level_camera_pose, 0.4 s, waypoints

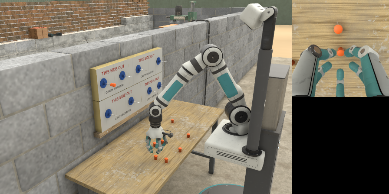R 38 811 1296, 0 100 0, -100 0 -6, 42, tips 0 -29 146, 27 -9 146, 17 23 147, -17 23 146, -28 -9 147. Base. Camera 882, -1 35 94, 100 2 0
R510703574500600500400500494042t500500500i500500500m500500500r500500500l500500500 B500500500

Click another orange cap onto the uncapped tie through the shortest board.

R509711574501600500400501493018t500513500i488504500m492488500r508490500l513504500
